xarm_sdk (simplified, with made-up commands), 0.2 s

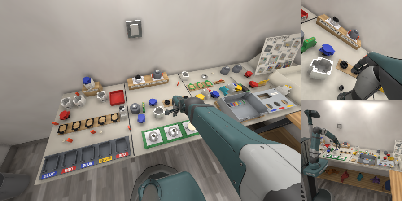R 162 502 115, -4 0 -100, 28 96 -1, 42, tips 15 8 124, 15 85 125, 6 43 74. Base. Head 76 55. Camera -43 243 633, 14 56 -82, 97 -24 0
arm.set_servo_cartesian([161.8, 502.0, 115.0, -179.4, -2.1, 163.8])
arm.set_gripper_position(368)
arm.move_thumb(15.3, 7.7, 124.4)
arm.move_index(15.1, 85.5, 125.4)
arm.move_middle(6.5, 43.2, 73.9)
base.move(0.0, 0.0, 0.0)
head.move(76.1, 55.0)

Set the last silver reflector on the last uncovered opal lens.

arm.set_servo_cartesian([174.5, 559.0, 114.9, -179.8, -3.1, 162.3])
arm.set_gripper_position(367)
arm.move_thumb(15.3, 7.9, 124.4)
arm.move_middle(6.5, 43.9, 73.4)
base.move(0.1, 0.0, 0.0)
